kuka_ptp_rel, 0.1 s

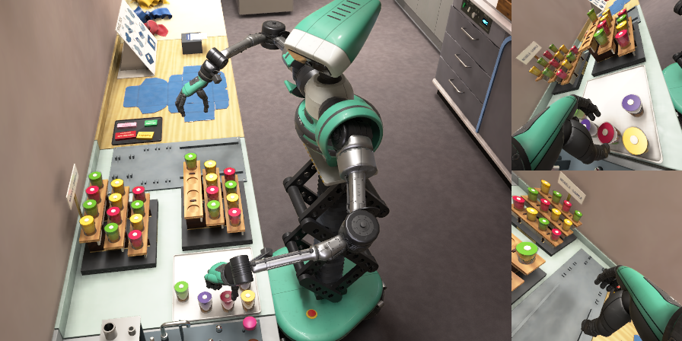R joints 90 86 -79 130 -112 69 -132, 439 -293 253, 0 0 -100, 100 -1 0, 69, tips 15 4 124, 21 89 126, 4 89 125, -13 89 122, -28 89 109. L joints 23 65 -18 80 101 -75 -70, 459 416 82, -1 0 -100, -45 89 0, 51, tips 15 -14 124, 23 -80 126, 7 -80 125, -10 -40 66, -21 -39 60. Torso joints 299. Base. Camera 564 1362 1297, -16 -76 -63, -97 23 -2

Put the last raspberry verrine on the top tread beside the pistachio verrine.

R: GRIP(69.5)
L: PTP_REL {A1 -0.52, A2 0.00, A3 0.11, A4 0.15, A5 -0.04, A6 0.53, A7 -0.26}
L: GRIP(51.5)
